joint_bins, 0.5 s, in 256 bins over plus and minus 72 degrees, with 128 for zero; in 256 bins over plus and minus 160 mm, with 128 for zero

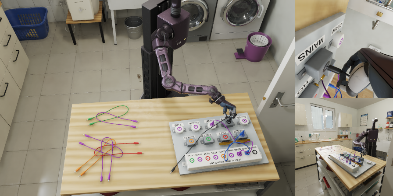R joints 55 32 -56 77 4 -43 -18, 716 -207 86, 70 -60 -39, 64 77 -2, 0, tips 15 31 90, 16 44 91, 5 36 57, -8 34 51, -17 34 46. Torso joints 673. Base. Camera 1034 -1129 1427, -46 40 -79, 68 73 -3

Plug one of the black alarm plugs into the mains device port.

126 127 128 125 126 131 129 1 128 128 128 128 128 128 128 128 126 128 128 126 127 128 126 128 128 128 128
